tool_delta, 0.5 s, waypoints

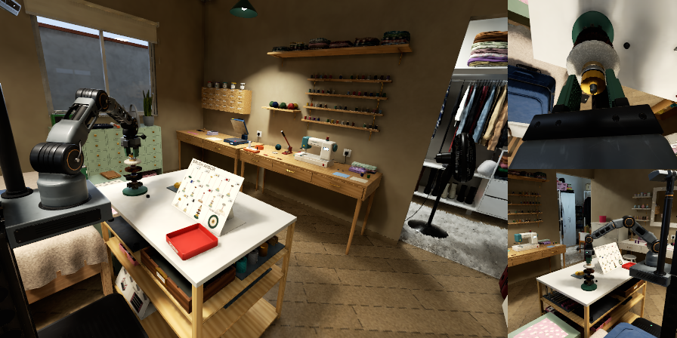R -713 400 1346, 0 100 1, 99 0 -16, 42. Base. Camera 1428, 3 31 95, 100 -8 0

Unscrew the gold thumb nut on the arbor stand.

R500501501500500606500 B500500500
